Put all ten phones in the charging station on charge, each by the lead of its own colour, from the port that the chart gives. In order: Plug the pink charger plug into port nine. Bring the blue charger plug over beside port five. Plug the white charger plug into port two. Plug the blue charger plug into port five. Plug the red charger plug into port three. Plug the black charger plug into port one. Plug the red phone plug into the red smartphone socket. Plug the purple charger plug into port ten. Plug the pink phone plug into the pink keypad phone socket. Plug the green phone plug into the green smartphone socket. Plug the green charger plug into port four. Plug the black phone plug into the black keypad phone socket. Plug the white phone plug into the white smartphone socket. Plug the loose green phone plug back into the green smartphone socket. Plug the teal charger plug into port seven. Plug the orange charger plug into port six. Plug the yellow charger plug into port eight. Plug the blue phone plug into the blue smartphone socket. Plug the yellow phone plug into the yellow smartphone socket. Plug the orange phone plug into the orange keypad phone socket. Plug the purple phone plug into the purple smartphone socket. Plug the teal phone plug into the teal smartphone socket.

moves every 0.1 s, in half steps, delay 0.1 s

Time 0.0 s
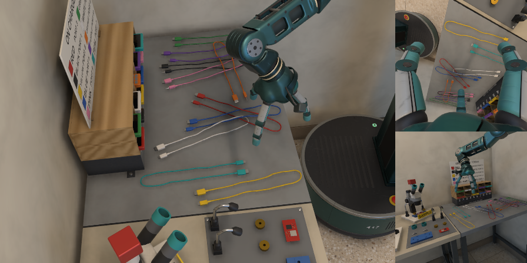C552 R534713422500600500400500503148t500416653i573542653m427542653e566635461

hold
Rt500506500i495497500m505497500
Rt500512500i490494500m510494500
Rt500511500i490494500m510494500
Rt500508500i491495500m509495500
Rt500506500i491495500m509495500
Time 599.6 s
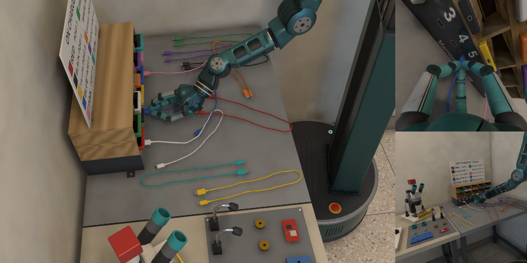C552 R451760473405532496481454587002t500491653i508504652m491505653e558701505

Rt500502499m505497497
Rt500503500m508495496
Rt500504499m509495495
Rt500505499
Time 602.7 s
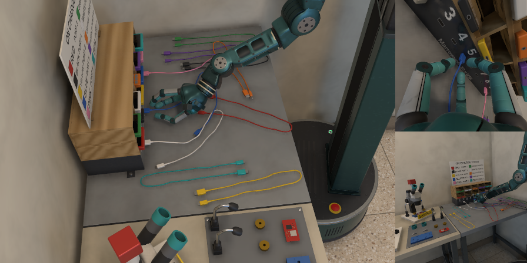C552 R457758474405531496481454587028t500478652i519511652m481511653e565702506

hold
hold
hold
hold
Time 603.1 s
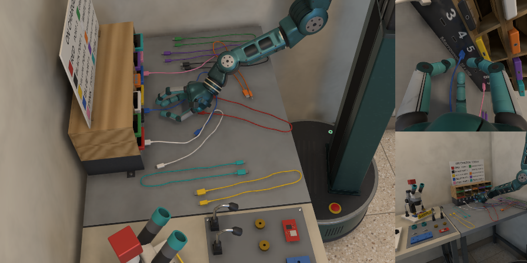C552 R458758474405531496482454587027t500478652i519511652m481511653e567702507

hold
hold
hold
hold
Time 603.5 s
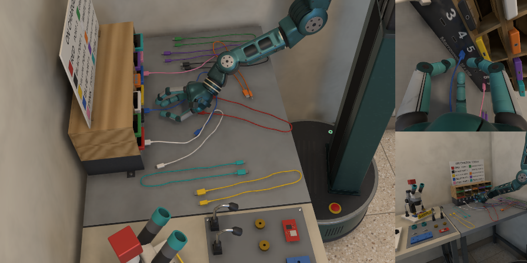C552 R458758474405531496482454587027t500478652i519511652m481511653e567702507

hold
hold
R515480504497500497500t500504500i496498500m504497500
R532460511490500491500
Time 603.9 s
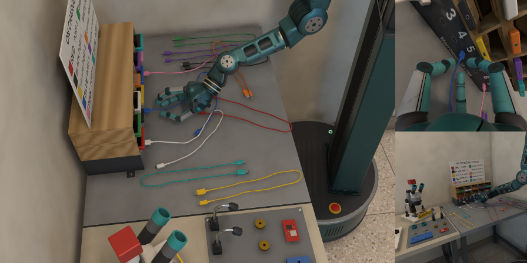C552 R458757474405531496482454587027t500478652i519511652m481511653e568703507

R554462522482504476500t500504500i496498500m505497500
R566474531474506461500t500504500i496498500m504498500
R567484534472508451500t500502499i497498499m504498498
R562490532478508444500t500508497i490494495m510494495
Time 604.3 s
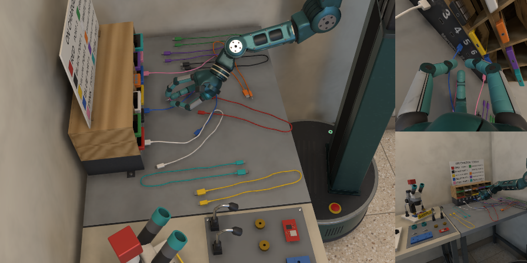C552 R472750480416554492476476594014t500484652i514508652m487508652e580703510

R556496528485510442500t500501500i499499499m502499499
R553498527490512439500t500505498i494497497m506496497
R551500527497510437500t500497502i504502503m496503503
R551500527503510437500t500501500i499499500m501499500
